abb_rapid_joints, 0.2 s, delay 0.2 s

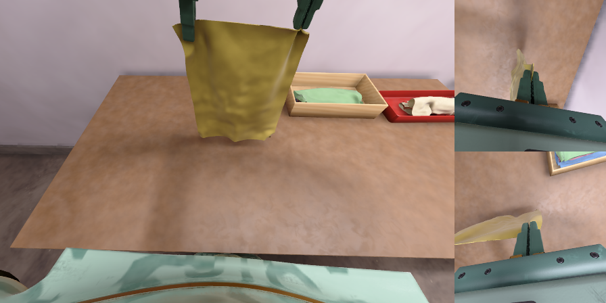R joints 129 26 -83 94 149 -128 -65, 498 -98 375, 26 0 -97, 2 -100 1, 2. L joints 136 18 -97 88 155 -127 23, 502 93 351, 17 18 -97, 98 0 17, 2. Torso joints 260. Base. Camera 169 4 480, 54 3 -84, 6 -100 0
T_ROB_R: MoveAbsJ [129.3,25.8,-82.5,94.0,149.1,-128.3,-64.7], vmax, fine, tool0;
T_ROB_R: g_MoveTo 1.9;
T_ROB_L: MoveAbsJ [135.8,18.5,-96.9,88.0,154.6,-127.0,23.1], vmax, fine, tool0;
T_ROB_L: g_MoveTo 1.9;
Set_torso [259.5];
Set_base [0.0,0.0,0.0];

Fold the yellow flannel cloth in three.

T_ROB_R: MoveAbsJ [129.4,25.8,-82.5,94.1,149.1,-128.3,-64.7], vmax, fine, tool0;
T_ROB_R: g_MoveTo 2.8;
T_ROB_L: MoveAbsJ [135.8,18.5,-96.9,88.0,154.5,-126.9,23.2], vmax, fine, tool0;
T_ROB_L: g_MoveTo 0.8;
